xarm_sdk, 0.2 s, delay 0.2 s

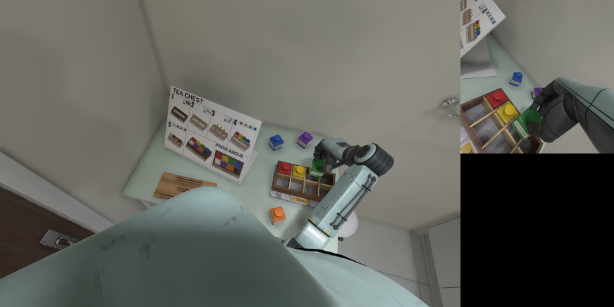R 576 278 164, 0 3 -100, 42 91 2, 25, tips 20 33 149, 31 78 150, 8 76 150, -13 52 67. Base. Head 62 57. Camera 63 62 893, 26 48 -84, 88 -47 0
arm.set_servo_cartesian([575.9, 278.2, 164.2, 178.6, -0.7, 155.2])
arm.set_gripper_position(186)
arm.move_thumb(19.7, 33.1, 148.8)
arm.move_index(31.2, 78.5, 150.0)
arm.move_middle(8.3, 76.3, 149.9)
arm.move_ring(-13.3, 52.0, 67.2)
base.move(0.0, 0.0, 0.0)
head.move(61.7, 56.9)

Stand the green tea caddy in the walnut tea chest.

arm.set_servo_cartesian([577.3, 278.8, 143.6, 178.6, -1.1, 155.2])
arm.set_gripper_position(78)
arm.move_thumb(19.6, 41.5, 146.7)
arm.move_index(30.5, 74.7, 149.0)
arm.move_middle(8.0, 71.7, 148.5)
arm.move_ring(-13.3, 52.1, 67.2)
base.move(0.3, 0.0, 0.0)
head.move(61.6, 56.9)
